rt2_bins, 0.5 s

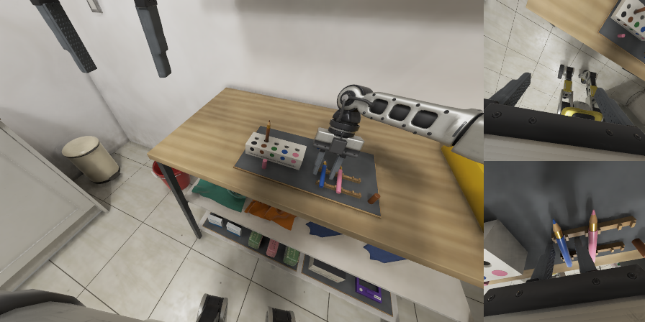R 478 -177 28, -36 10 -93, -26 -97 0, 34. L 354 220 339, 0 0 -100, 0 -100 0, 110. Base. Camera 119 13 420, 68 11 -73, 16 -99 0

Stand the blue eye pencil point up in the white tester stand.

0 128 128 133 127 126 128 255 128 128 128 128 128 128 0 128 128 128
